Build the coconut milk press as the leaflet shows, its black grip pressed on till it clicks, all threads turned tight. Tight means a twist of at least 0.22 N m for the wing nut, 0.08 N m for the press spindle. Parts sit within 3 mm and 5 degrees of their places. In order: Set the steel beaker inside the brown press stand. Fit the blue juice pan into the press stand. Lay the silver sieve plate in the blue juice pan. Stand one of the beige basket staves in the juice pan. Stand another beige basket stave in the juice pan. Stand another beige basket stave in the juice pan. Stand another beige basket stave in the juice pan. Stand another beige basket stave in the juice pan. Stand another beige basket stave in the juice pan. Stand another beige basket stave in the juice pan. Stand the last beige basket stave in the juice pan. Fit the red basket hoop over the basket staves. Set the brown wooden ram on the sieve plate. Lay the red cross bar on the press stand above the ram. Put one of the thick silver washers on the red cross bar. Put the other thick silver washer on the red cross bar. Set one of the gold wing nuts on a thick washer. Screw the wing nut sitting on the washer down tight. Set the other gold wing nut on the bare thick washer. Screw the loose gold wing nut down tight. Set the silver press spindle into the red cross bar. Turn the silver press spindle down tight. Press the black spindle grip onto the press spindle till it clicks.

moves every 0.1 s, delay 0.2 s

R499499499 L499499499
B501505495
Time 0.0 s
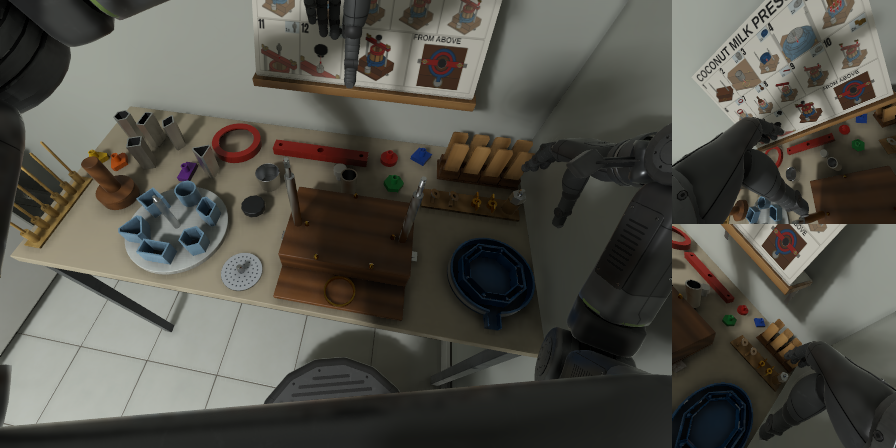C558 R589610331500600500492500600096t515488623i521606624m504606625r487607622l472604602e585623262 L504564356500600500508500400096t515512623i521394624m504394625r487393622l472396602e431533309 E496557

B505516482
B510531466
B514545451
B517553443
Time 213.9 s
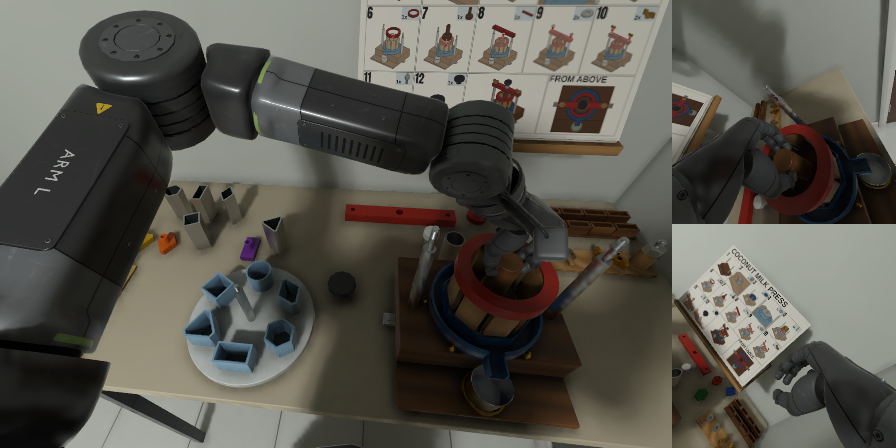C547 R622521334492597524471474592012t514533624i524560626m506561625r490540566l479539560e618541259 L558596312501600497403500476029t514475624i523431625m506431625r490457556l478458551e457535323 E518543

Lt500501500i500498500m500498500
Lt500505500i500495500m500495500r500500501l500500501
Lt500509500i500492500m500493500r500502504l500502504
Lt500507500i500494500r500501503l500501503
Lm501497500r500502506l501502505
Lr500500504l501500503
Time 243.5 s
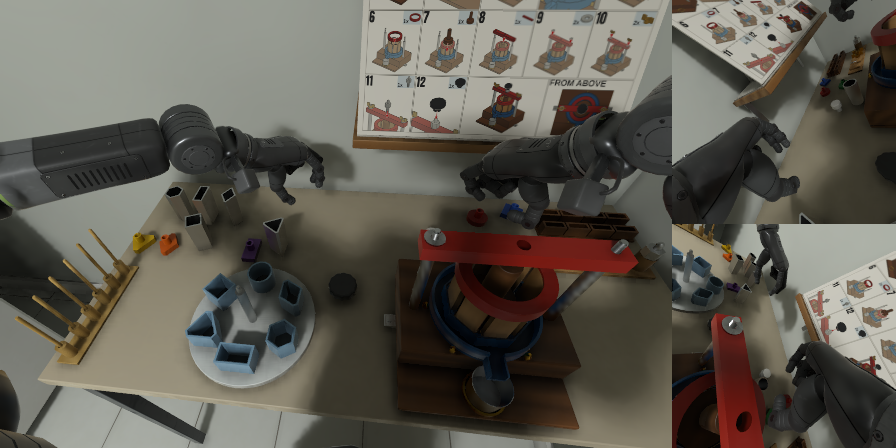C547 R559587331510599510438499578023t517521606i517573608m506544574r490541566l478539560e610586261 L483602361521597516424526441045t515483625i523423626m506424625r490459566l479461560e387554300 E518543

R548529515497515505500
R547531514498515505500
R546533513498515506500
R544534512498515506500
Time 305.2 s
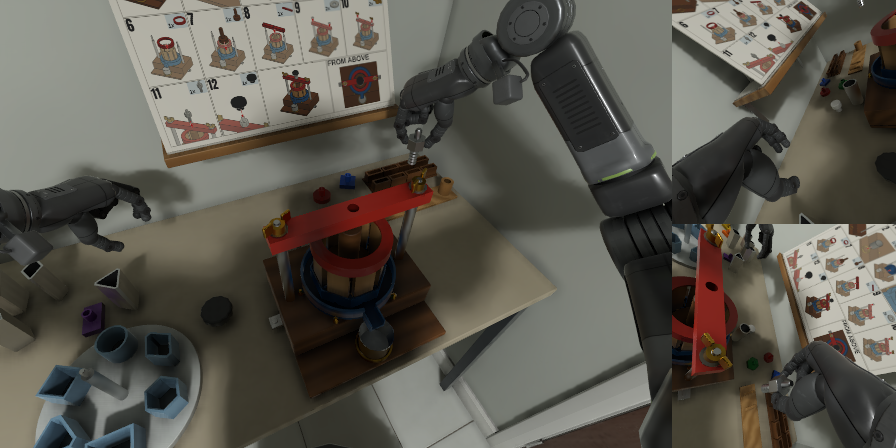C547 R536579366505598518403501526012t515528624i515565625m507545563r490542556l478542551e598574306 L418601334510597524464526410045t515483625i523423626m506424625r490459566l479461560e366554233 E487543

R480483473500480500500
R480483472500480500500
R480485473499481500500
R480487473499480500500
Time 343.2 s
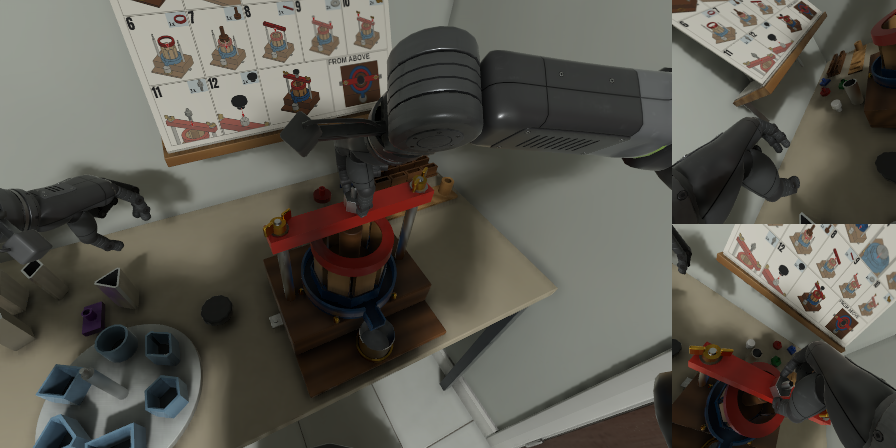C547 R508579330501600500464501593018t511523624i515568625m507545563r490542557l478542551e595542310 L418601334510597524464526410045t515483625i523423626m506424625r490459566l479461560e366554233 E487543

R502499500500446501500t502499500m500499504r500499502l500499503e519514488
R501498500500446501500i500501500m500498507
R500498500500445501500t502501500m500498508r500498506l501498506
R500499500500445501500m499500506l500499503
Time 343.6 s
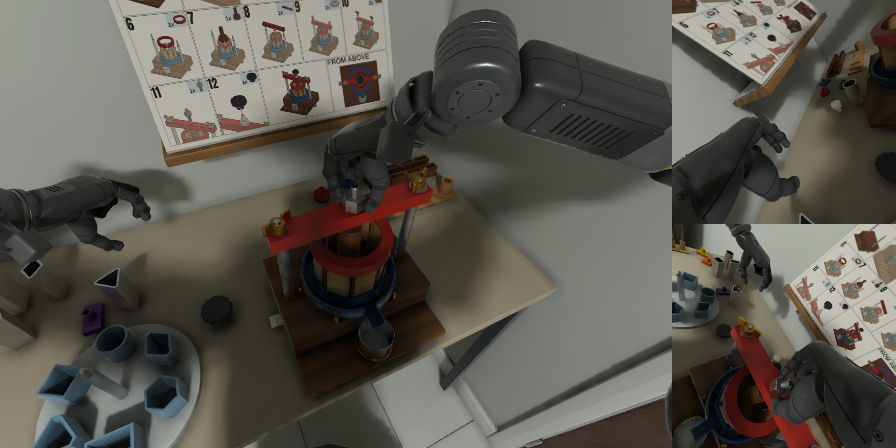C547 R508580330501600500413501549021t513521624i515571625m507544565r490542558l478541552e603548305 L418601334510597524464526410045t515483625i523423626m506424625r490459566l479461560e366554233 E487543

R500499500500443500500m499501505r500500504l500500503
R500499499500443500500m500500502r500500503l500500502
R500499498500447500500t501504500i500495500m500501502r500500503l501499503e464504520
R500499498500458501500t501505500
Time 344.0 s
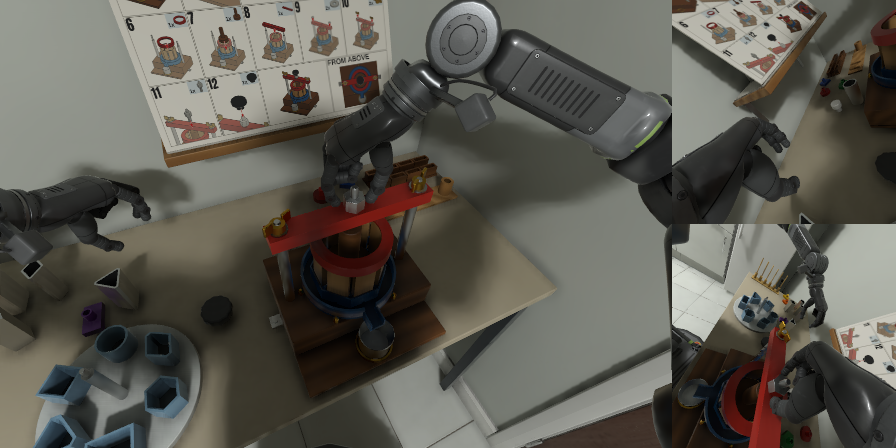C547 R508579331501600500403501476021t515522624i515572625m506543573r490540563l478540557e599554309 L418601334510597524464526410045t515483625i523423626m506424625r490459566l479461560e366554233 E487543

R501499499500472500500t500505500i500495500
R501499499500488500500t500501500i500498500
R501499499500504500500t500505499i501495499m500500499r500500499l500500499
R501499499501519500500t500508498i501492498m500500497r500500497l501500497
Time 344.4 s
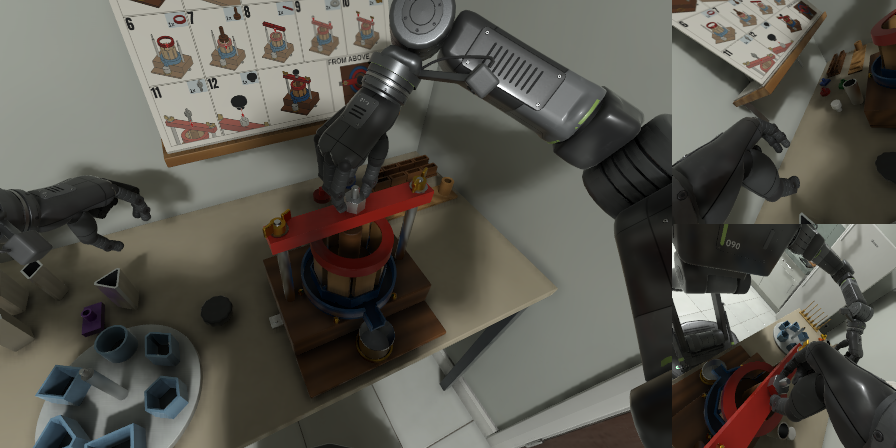C547 R508579330500600499427500432016t515525625i515568626m506544574r490540566l479539559e588555315 L418601334510597524464526410045t515483625i523423626m506424625r490459566l479461560e366554232 E487543

R502500499501531500500t501509498
R502499499501538500500t502511498i501491498m500500497r500500497e529494485
R501499498500537500500t503512498i501490498m500500497r500500497l501500497
R501499498500530500500t503513497i501489497m500500497
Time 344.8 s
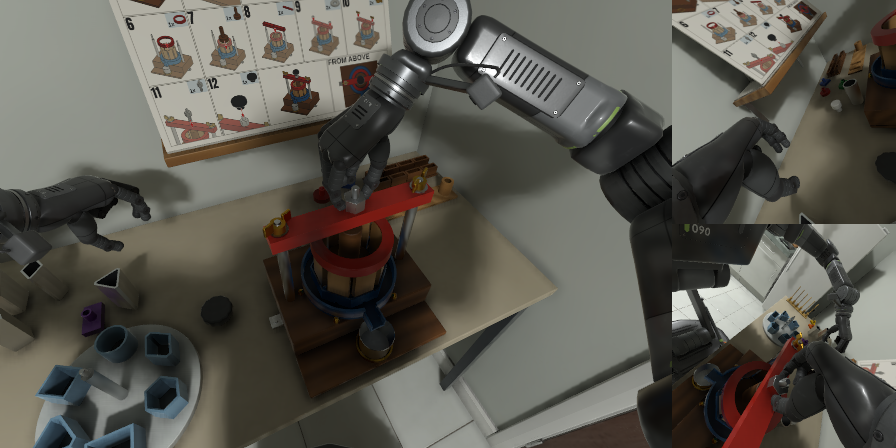C547 R508580330501600500411501455014t514525624i516566625m506544571r490540563l479539557e592555313 L418601334510597524464526410045t515483625i523423626m506424625r490459566l479461560e366554232 E487543

R500499498500520501500m500500497r500500497
R500499498500510501500t504513497m500500497r500500497l500500498
Rm500500497
hold
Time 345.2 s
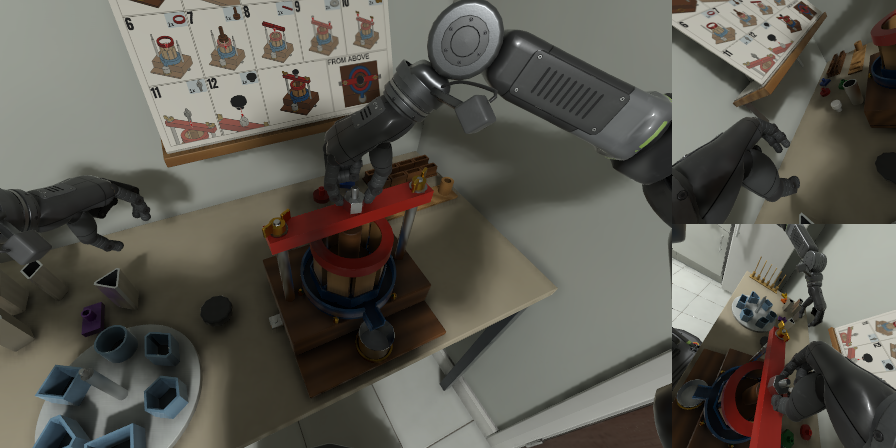C547 R508579330500600500401500490014t514526624i515565625m506544568r491540560l480539554e600553308 L418601334510597524464526410045t515483625i523423626m506424625r490459566l479461560e366554232 E487543

Rm500500497r499501498l500501499
R500499498500500500500t504514497i502489497
R500499498500506500500t504515496m500501498l500501499
R501499498500513500500i502488496r500501499l500501499
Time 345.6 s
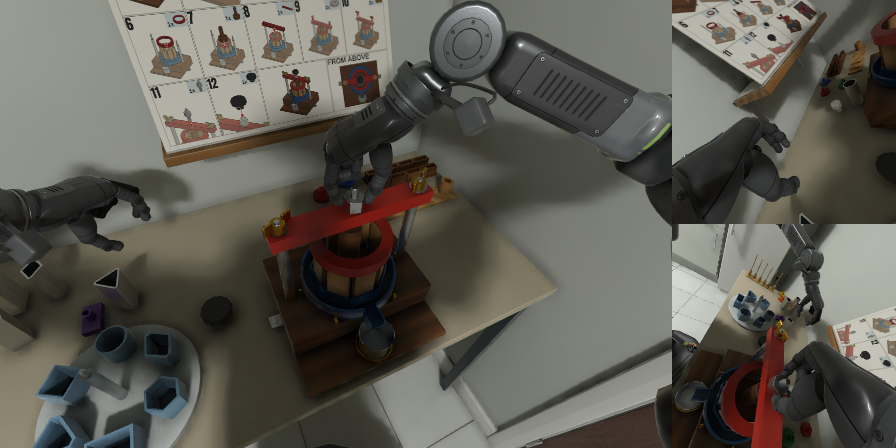C547 R508579330500600500400500491014t514526624i515565625m506544564r490540558l479540552e600553308 L418601334510597524464526410045t515483625i523423626m506424625r490459566l479461560e366554232 E487543

R501499498500517500500
R501499498500518500500
R500499498500519500500r500502499l500501499
R500499498500519500500e504491496
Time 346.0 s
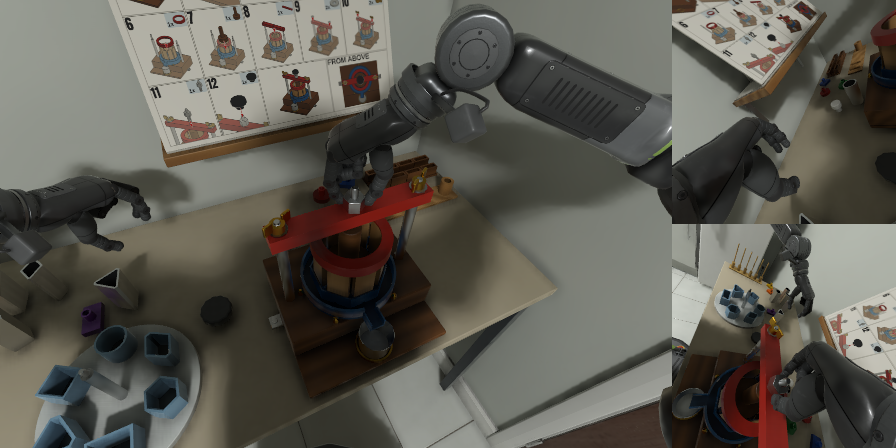C547 R508580331500600500400500508014t514526624i515565625m506545563r490541557l478541551e602552306 L418601334510597524464526410045t515483625i523423626m506424625r490459566l479461560e366554232 E487543

R499498498500519500500
R499498498501519500500
R499499498501519500500
R499498498500519500500
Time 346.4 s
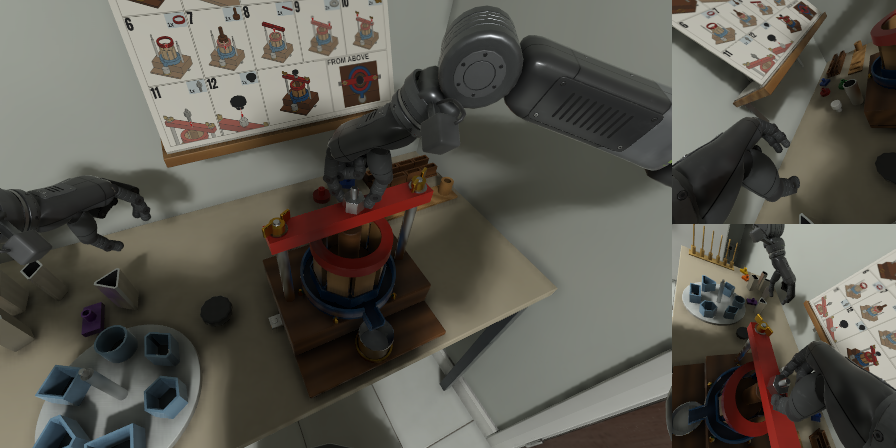C547 R508580331500600499406500533014t514526624i515565625m506545563r490543556l478542551e604550305 L418601334510597524464526410045t515483625i523423626m506424625r490459566l479461560e366554232 E487543

R499498498500519500500
R499499498500518500500
R499498498501518500500
R499498498500519500500t505515496i502488497
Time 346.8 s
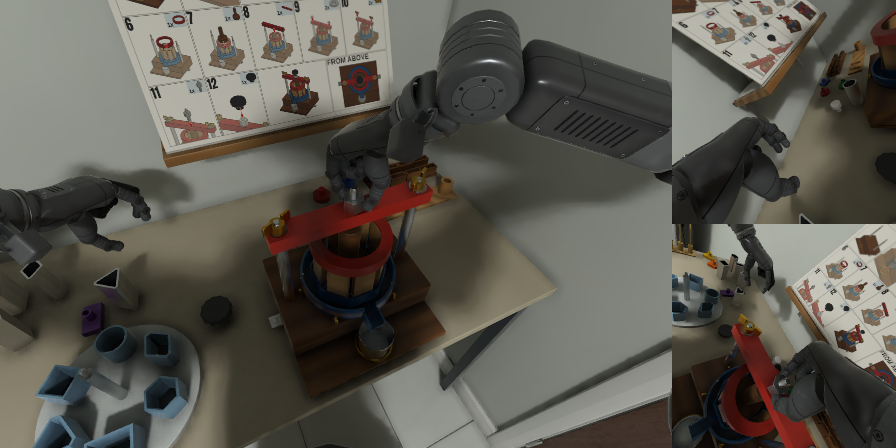C547 R508580331500600500418500557014t514526624i515565625m506545563r490543556l478542551e604548304 L418601334510597524464526410045t515483625i523423626m506424625r490459566l479461560e366554232 E487543

R498498498500519500500
R498498498500519500500
R498498498501519500500e489490506
R498499498501519500500
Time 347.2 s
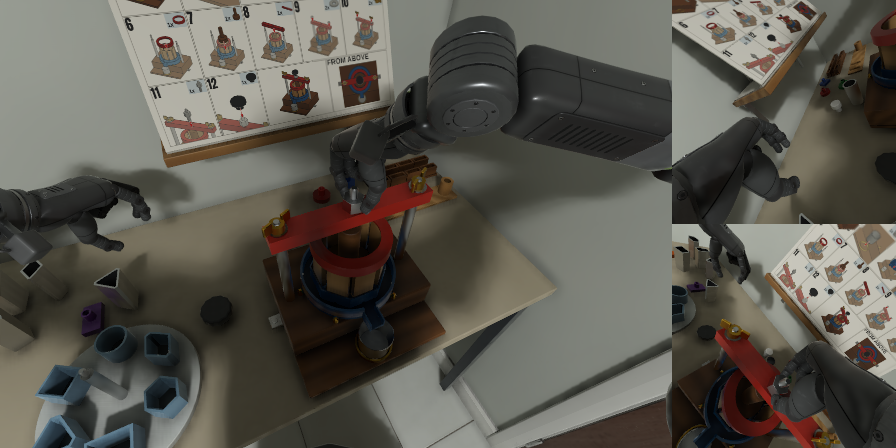C547 R508580331500600499434500575014t515526624i515565625m506545563r490543556l478542551e603546305 L417601334510597524464526410045t515483625i523423626m506424625r490459566l479461560e366554233 E487543

R497498498501519500500
R497498499500519500500
R497498499500519500500
R498498499500518500500
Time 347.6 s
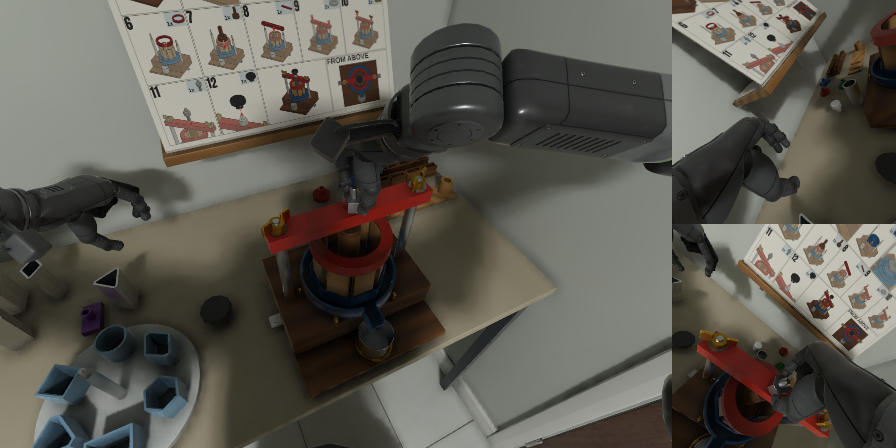C547 R509580330500600500456500590014t514526624i515565625m506545563r490543556l478542551e599543308 L417601334510597524464526410045t515483625i523423626m506424625r490459566l479461560e365554233 E487543

R497498499500513499500
hold
hold
hold
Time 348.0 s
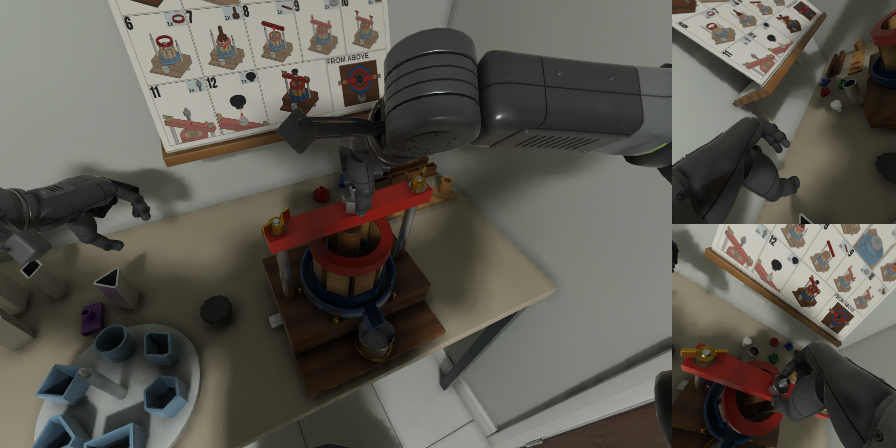C547 R509580330500600499475501597014t513526624i515565625m506545563r490543556l478542551e594541310 L417601334510597524464526410045t515483625i523423626m506424625r490459566l479461560e366554233 E487543

R500499499t507515497
hold
hold
hold
R500499499
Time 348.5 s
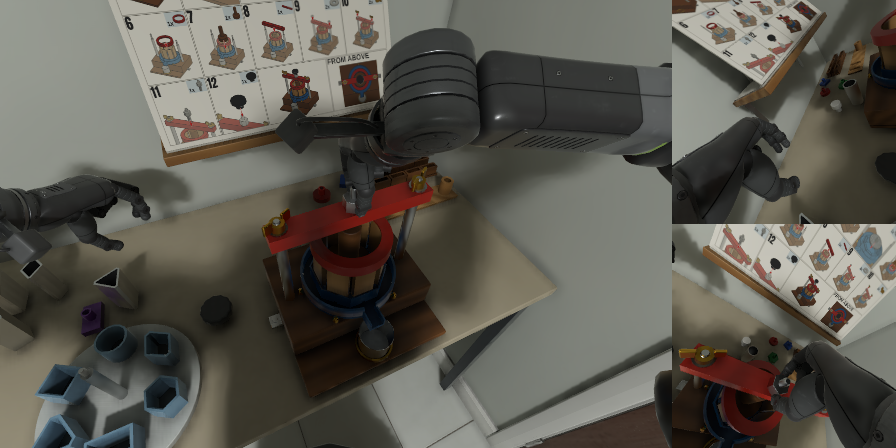C547 R509580330501600500476501597014t515526624i515565625m506545563r490543556l478542551e594541310 L418601334510597524464526410045t515483625i523423626m506424625r490459566l479461560e366554233 E487543

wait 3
Rt504512497i501490498
Rt502505499i501496499
Rt500499500i500501500
Rt500499500
Rt500498500i500501500
Rt501498500i500502500
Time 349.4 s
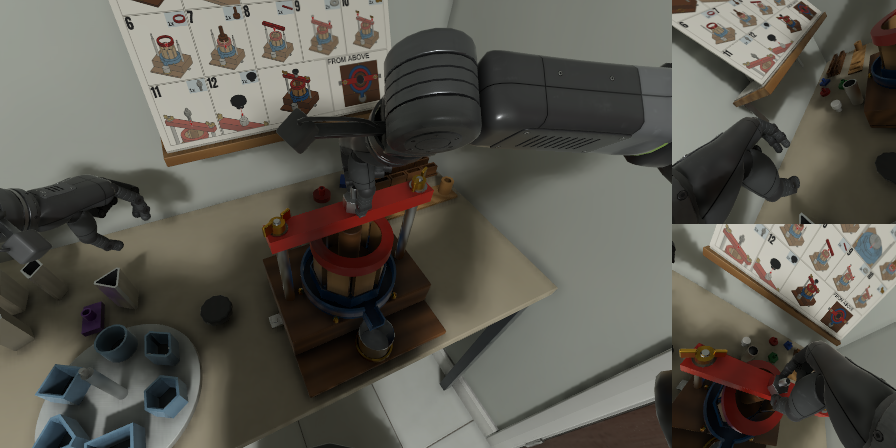C547 R509580330500600500476501597015t515525624i515566625m506545563r490543556l478542551e594541310 L418601334510597524464526410045t515483625i523423626m506424625r490459566l479461560e366554233 E487543

Rt501497500i500503500
Rt501497500i500503500
Rt500498500m500500502r500499501l500499501
Rm500499506r500499502l501497503
Rt500501500i500501500m500498507r500498506l500499504
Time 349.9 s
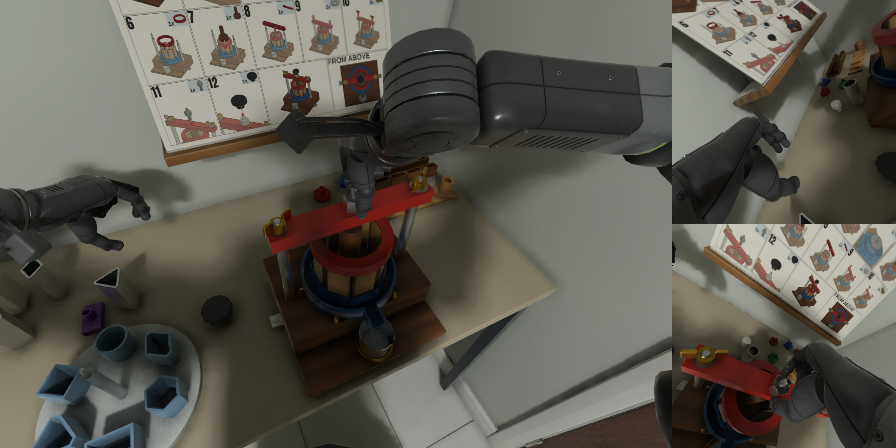C547 R509580330501600500476501597021t515522624i515570625m506545563r490543556l478542551e594541310 L418601334510597524464526410045t515483625i523423626m506424625r490459566l479461560e366554233 E487543

R500499499500498500500m500499507r500499504l500499503
R498498499500494500500m500500502r500497504l500500506
R498499500500479501500m500500502r500498503l501499504
R500499499500464501500m500500502r500499503l501500504
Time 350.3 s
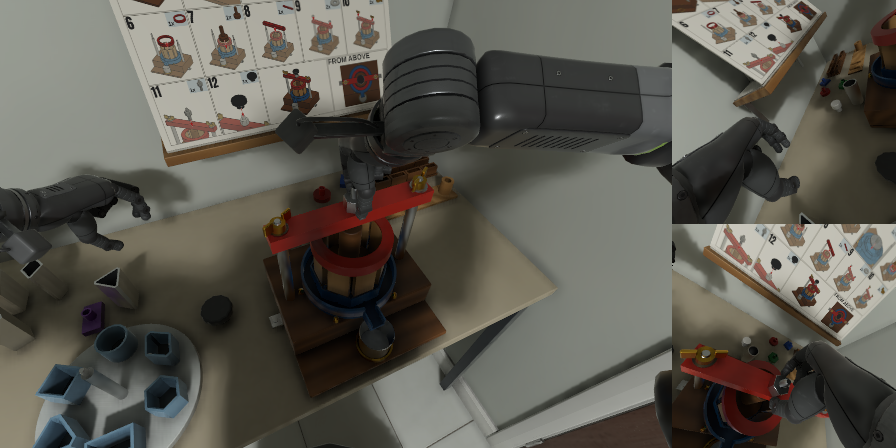C547 R509580330501600500475501597021t515522624i515571625m506543570r490541561l478540554e594541310 L418601334510597524464526410045t515483625i523423626m506424625r490459566l479461560e366554233 E487543

R502499499500452501500
R502499499500448500500m500500502r500501501l500500501
R501499500500446501500m500500502r500501501
R500498500500446501500r500501501e505512498
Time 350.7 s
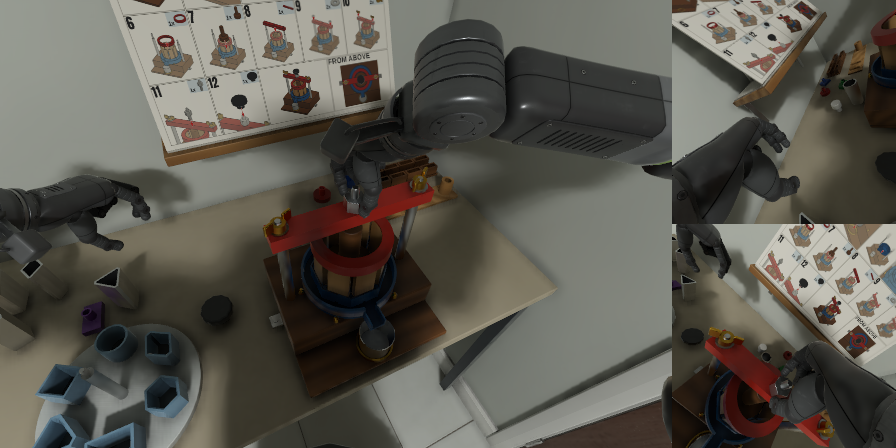C547 R508580330501600499438501579021t515522624i515572625m507543572r490539564l479539559e601546307 L418601334510597524464526410045t515483625i523423626m506424625r490459566l479461560e366554233 E487543

R500498500500445501500r500500502
R500499500500444501500
R500500499500443501500
R501499499500443501500t500501500i500499500
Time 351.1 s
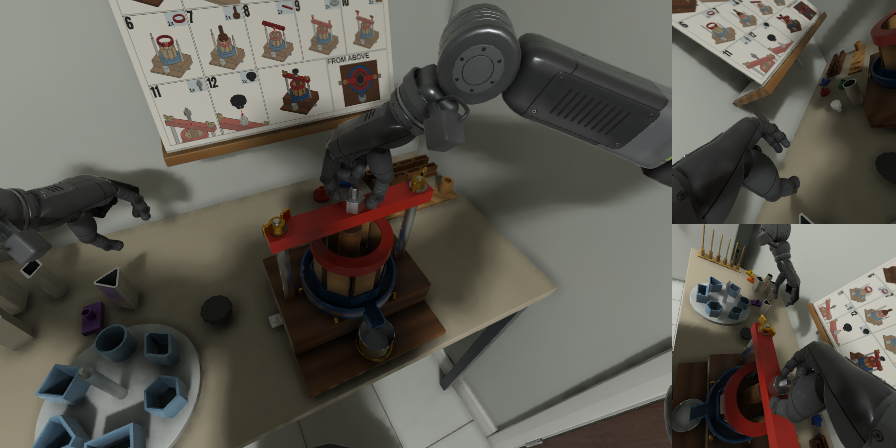C547 R508579330501600499401501517021t515522624i515572625m507543574r491540565l479539559e603551306 L418601334510597524464526410045t515483625i523423626m506424625r490459566l479461560e366554233 E487543

R500499499500451500500t500505500i500495500e465503519
R500499499500462500500
R501499498501477500500t500505500i500495500
Rt499500500i500495500
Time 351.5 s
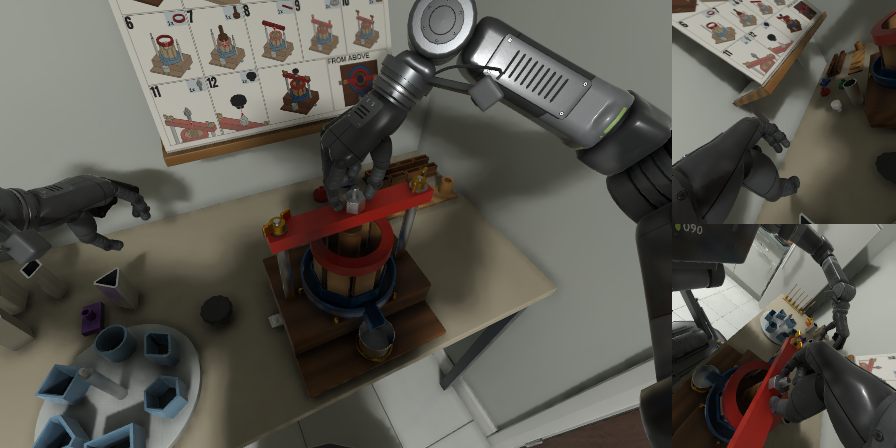C547 R508580330500600499416500446019t515523624i515571625m507543574r491540566l479539559e591555313 L418601334510597524464526410045t515483625i523423626m506424625r490459566l479461560e366554232 E487543

Rt500504499i501496499r499501499
R501499499t500509498i501491498m500500498r500500498l500500498
Rt501514496i502487496m500500497r500500497l501500497
R501499499500502500500t501515496i502486496m500500497r500500497
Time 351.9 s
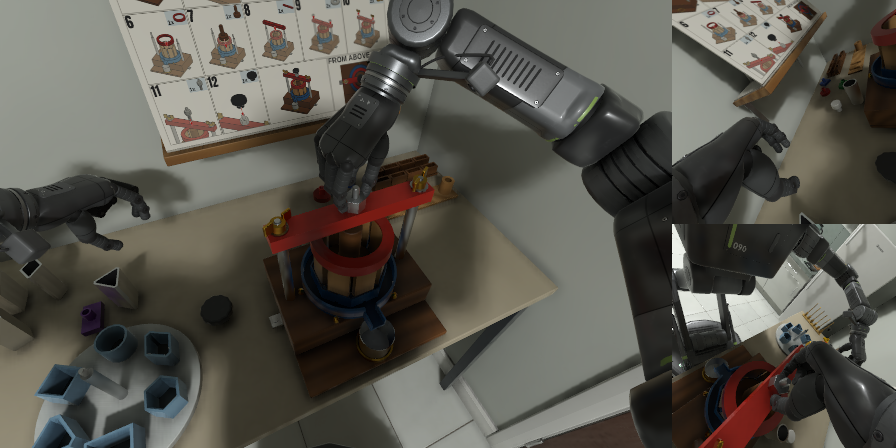C547 R508579330500600500428500430015t515525625i515567626m507543574r490540566l479539559e587555315 L418601333510597524464526410045t515483625i523423626m506424625r490459566l479461560e366554232 E487543

R501499499500509500500m500500497r500500497l501501497
R502499499500516500500t501515496i502486496m500500497r500500497
R502499499500520500500m500500497r500500497l500500498
R501499499500521500500m500500497r500500497l500500498
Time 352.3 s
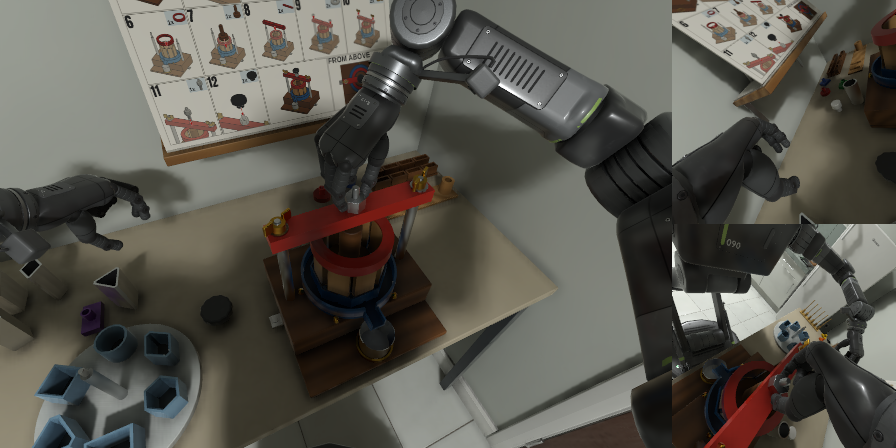C547 R508579330501600500423500436013t514527624i515566625m507543570r490540562l479540556e588555314 L418601333510597524464526410045t515483625i523423626m506424625r490459566l479461560e366554232 E487543

R501498500500521500500e517496491
R501498499500520501500t506515496m500500497r500501497l500501498
R501498499501520501500
R500499499501521500500m500500497l500501498
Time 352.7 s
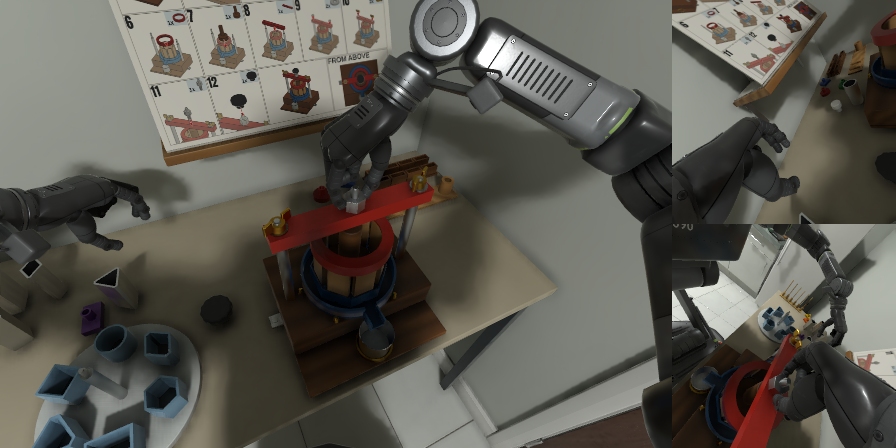C547 R508580330501600499408500460012t512527624i515566625m507543567r491540559l479540553e594554312 L418601334510597524464526410045t515483625i523423626m506424625r490459566l479461560e366554232 E487543

R501498499500521500500
R501498499500519500500t506514497m500501498r499501499l500501499
R501498499500514500500
R500499499500510500500
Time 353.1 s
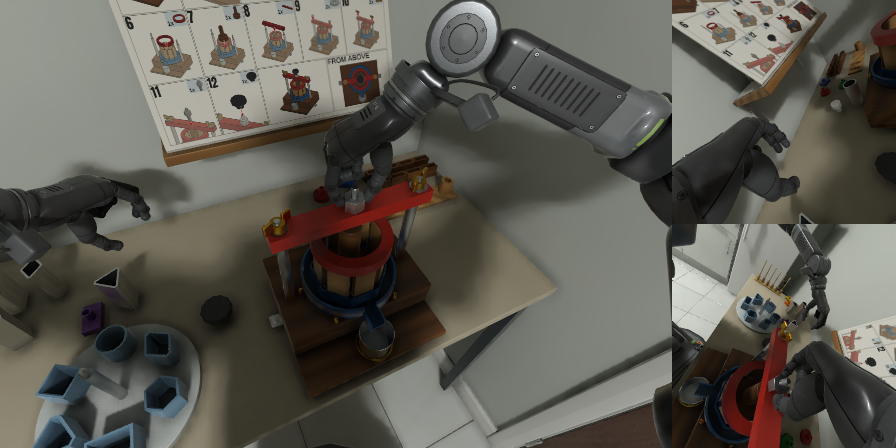C547 R508580330500600499401500486012t512528624i515565625m507543564r491541557l478541551e599553308 L418601334510597524464526410045t515483625i523423626m506424625r490459566l479461560e366554232 E487543

R500499499500507500500t507514497m500501500r500502499
R501499499501507500500
R501499499501507500500t508515496i501488497
R500499499500499500500
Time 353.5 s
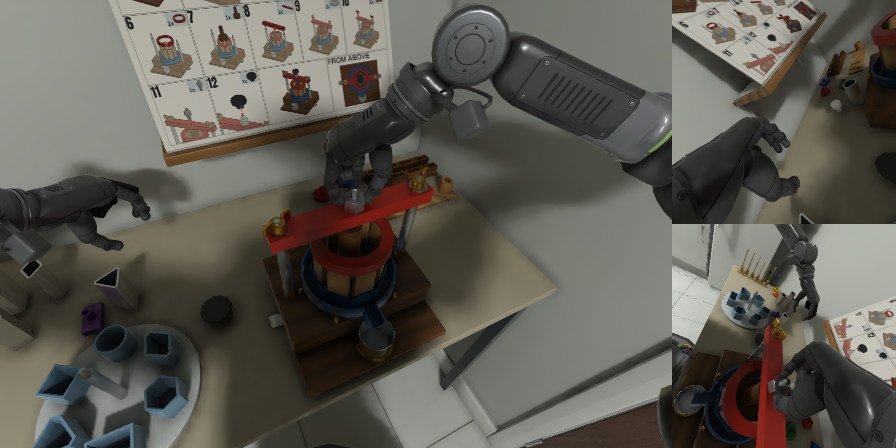C547 R508580330500600500400500500012t512527624i515565625m507545563r490542556l478542551e601552307 L418601334510597524464526410045t515483625i523423626m506424625r490459566l479461560e366554232 E487543

hold
hold
hold
R500499499500500500500
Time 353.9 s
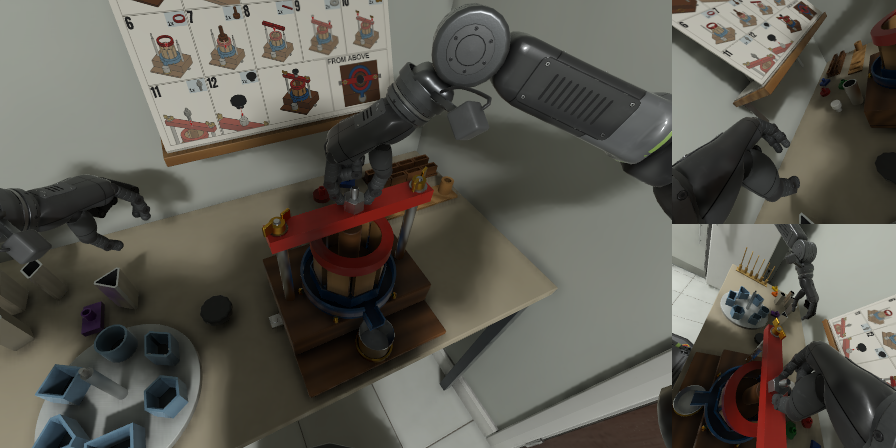C547 R508580330500600500400500500012t513527624i515565625m507545563r490543556l478542551e601552307 L418601334510597524464526410045t515483625i523423626m506424625r490459566l479461560e366554232 E487543

hold
R500499499500503500500
R501499499500506500500
R501499499500509500500t508515496i501489497
R500499499500510500500
R500499499500509500500
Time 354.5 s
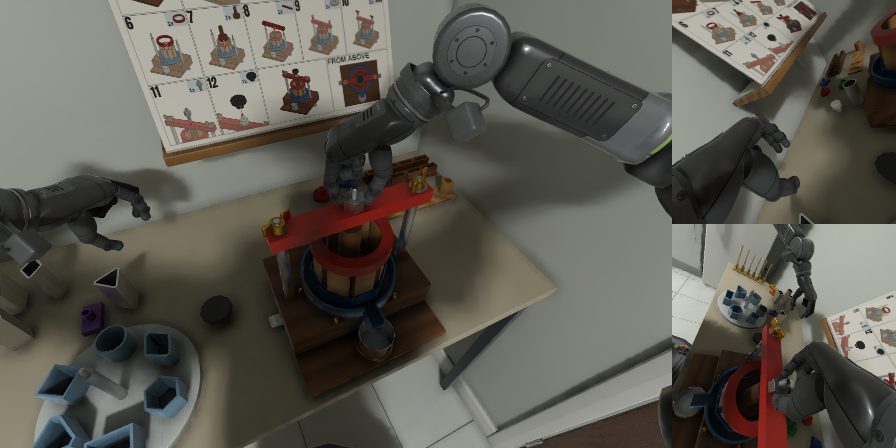C547 R508580330501600499400501504012t513527624i515565625m507545563r490543556l478542551e602552307 L418601334510597524464526410045t515483625i523423626m506424625r490459566l479461560e366554232 E487543

R500499499500507500500
hold
hold
hold
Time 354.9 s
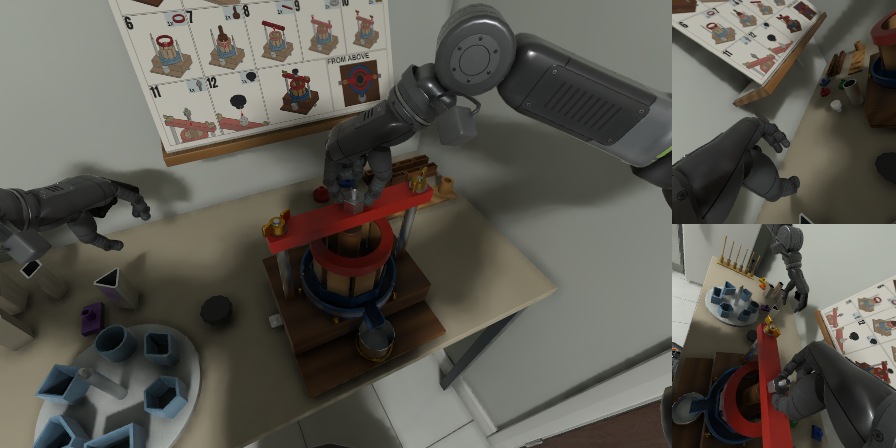C547 R508580331501600499401501515013t513527624i515564625m507545563r490543556l478542551e603552306 L418601334510597524464526410045t515483625i523423626m506424625r490459566l479461560e366554232 E487543

R500499498500503500500t509515496
R500499498501506500500
R500499498501509500500
R500499499500510500500
R500499499500509500500
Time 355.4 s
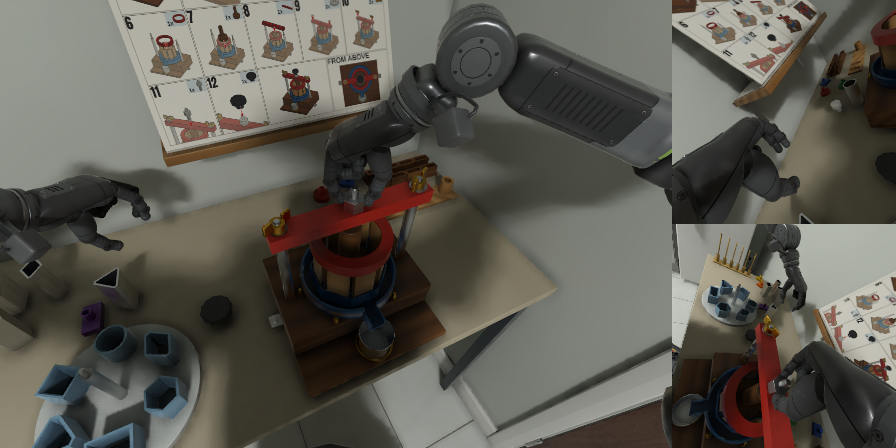C547 R508580330501600499402501518013t513527624i515564625m507545563r490543556l478542551e603551306 L418601334510597524464526410045t515483625i523423626m506424625r490459566l479461560e366554232 E487543

R501499499500507500500
hold
hold
hold
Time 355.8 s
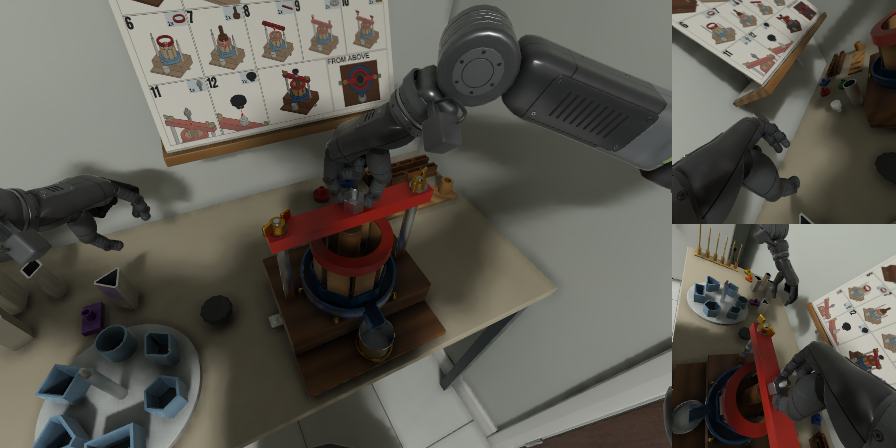C547 R508580330501600500404501528013t512527624i515565625m507545563r490543556l478542551e604551305 L418601334510597524464526410045t515483625i523423626m506424625r490459566l479461560e366554233 E487543

Rt505508499i500494499
Rt499500500i500499500
Rt500499500i500501500
Rt500498500i500501500
Rt501498500i500502500
Rt501497500i500503500
Rt502495500i500507500m500499504r500499504l501498502
Rt502497500i500505500m500498507l501497503
Rt502498500m500498508r500498507l500498505
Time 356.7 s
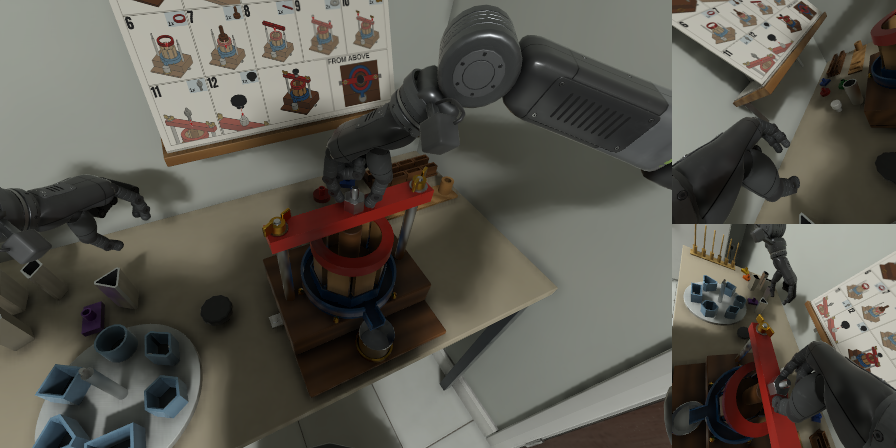C547 R508580330501600500405501530018t512524624i515568626m507545563r490543556l478542551e604551305 L418601334510597524464526410045t515483625i523423626m506424625r490459566l479461560e366554233 E487543

Rm499500506l500499504
Rt501500500m499501504r500500503
Rm500500502r500500502l501500502
Rm500500502r500500502
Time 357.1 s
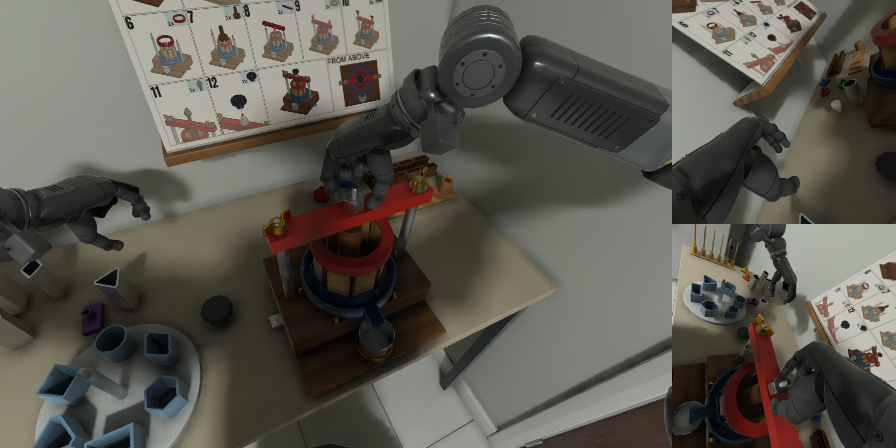C547 R508580330501600500405501530022t514521624i515573626m507543571r490541562l478539556e604551305 L418601334510597524464526410045t515483625i523423626m506424625r490459566l479461560e366554233 E487543

Rl500500502
R500499499r500500502l500500502
R500498499r500499501 L501499499t500502500i500498500m500497500
R500491499 L505502497499503501500t500508500i500492500m500492500
R501481499 L509507495498506501500t500512500i500489500m500488500
R503471502501502501500e500486499 L515513492497509502500
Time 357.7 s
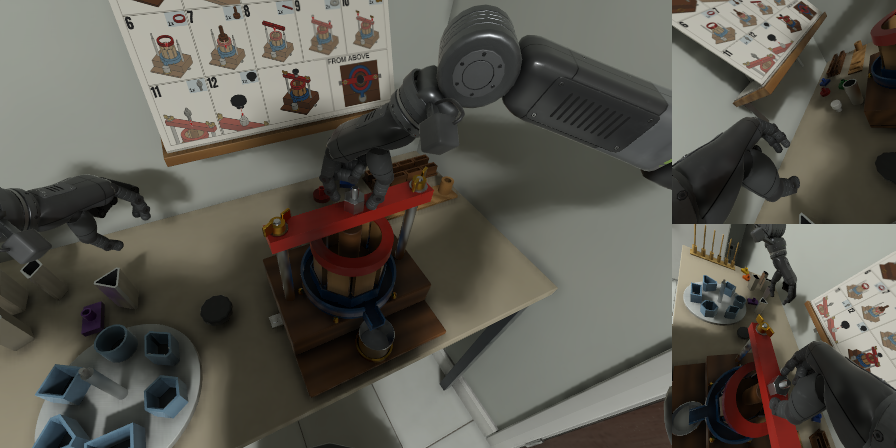C547 R508580330501600500405501530023t514521624i515573626m506543574r490541566l479539559e604551305 L418601334510597524464526410045t515483625i523423626m506423625r490459566l479461560e366554233 E487543

R506464506501503502500 L519518490497512502500
R513460514501505503500 L524521488496515503500
R520458523501507504500 L527524487495517504500
R526460530502508505500 L528525487495518505500
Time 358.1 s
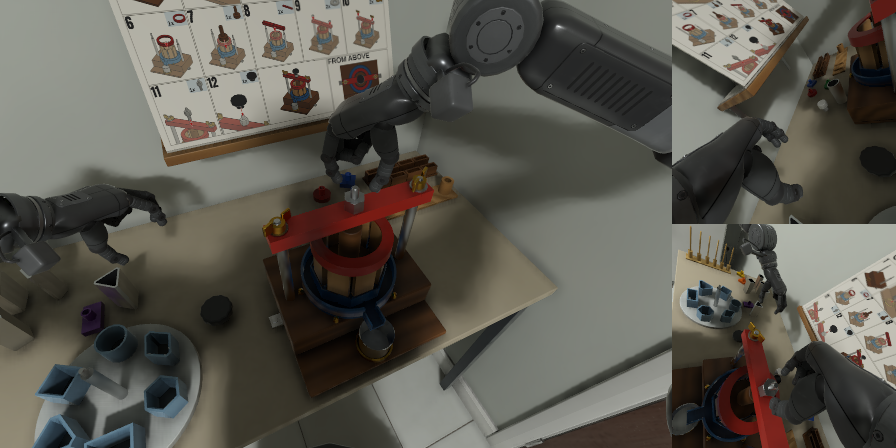C547 R509570332500600500405499532023t514521624i515573626m506543574r490540566l479539559e604546305 L423606331510598519453522414067t515494625i523412626m506412625r490459566l479461560e366555235 E487543

R529462534502509505500 L527526487495518504500
R531463536503509505500 L527526486495519504500
R531464536503509504500 L526525486496519504500
R532465536503508504500e501489497 L525525486496518505500e509506521
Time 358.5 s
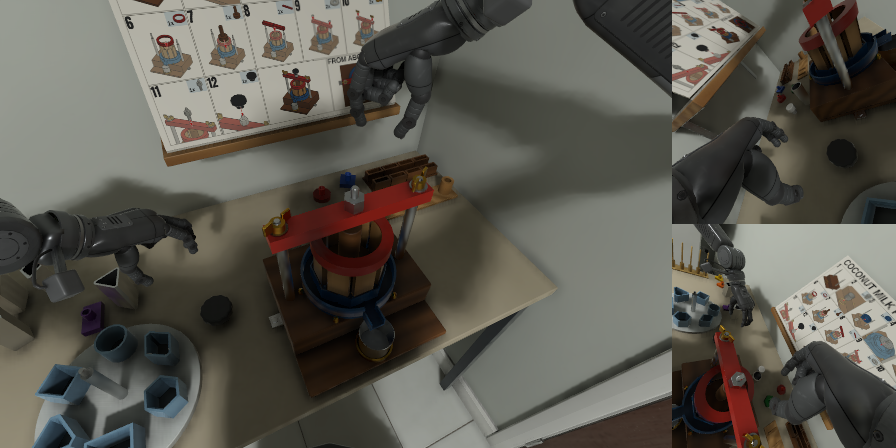C547 R517555343494600503409493541023t514521624i515573626m506543574r490540566l479539559e606543303 L433616326508599511433513427068t515495625i523412626m506412625r490459566l479461560e368558241 E487543

R532466536503508504500e499488498 L523524487496517505500e510505522
R533467536503509504500 L520521488497516504500
R532468536503509504500 L517518490497513503500
R532467535504509504500 L512512493498509502500
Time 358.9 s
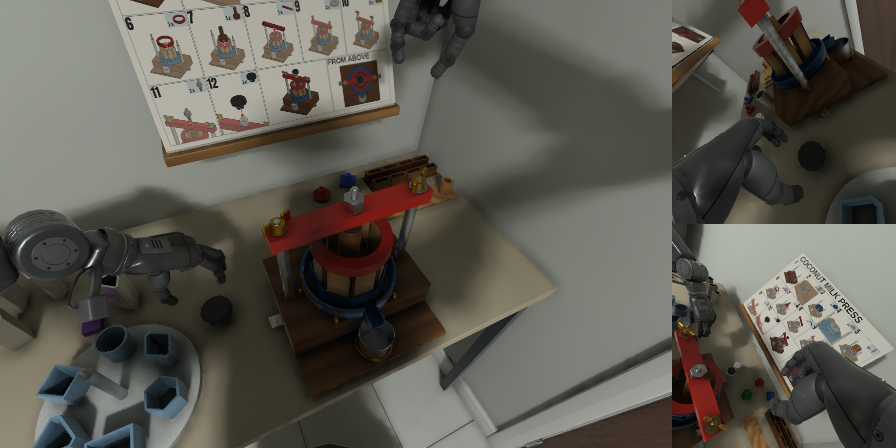C547 R530541358488599507415486551023t514521624i515573626m506543574r490540566l479539559e606539302 L442627321503600503416505445068t515495625i523412626m506412625r490459566l479461560e372561250 E487543

R532467533504509504500 L508507495499506501500
R529471529504508504500 L503503497500503501500
R525476524503507503500 L501501498
R517483517503505502500 L500499499500500500500
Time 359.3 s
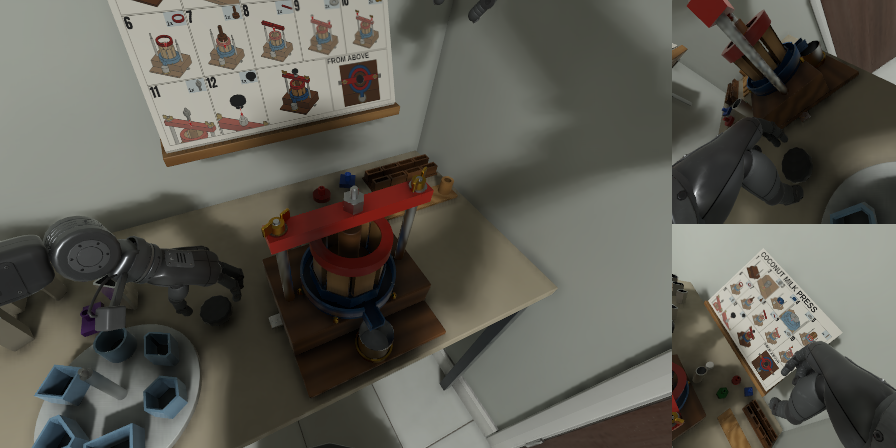C547 R542528372483598513423479560023t514521624i515573626m506543574r490540566l479539559e603535303 L448632317500600500409500458068t515495625i523412626m506412625r490459566l479461560e374563254 E487543

R511487511502503501500
R505493505 L499499499
hold
hold
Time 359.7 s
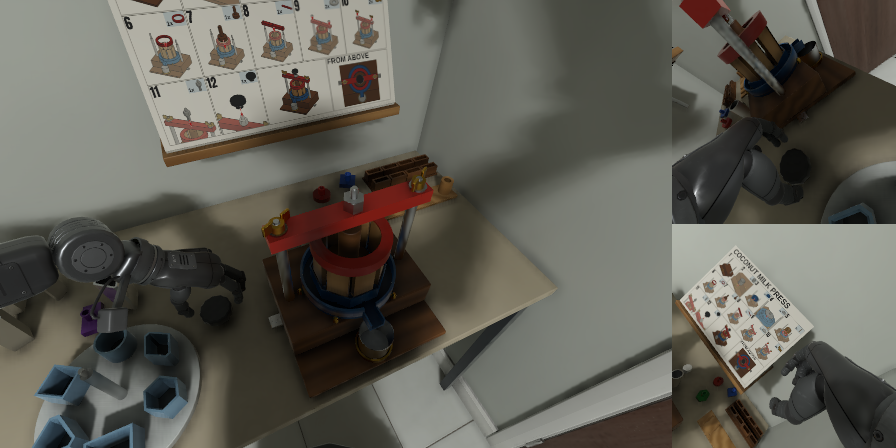C547 R550521380481597517428474565023t514521624i515573626m506543574r490540566l479539559e599531304 L448633317500600500409500459068t515495625i523412626m506412625r490459566l479461560e374563255 E487543

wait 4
R499499499 L499499499
hold
hold
R499498498
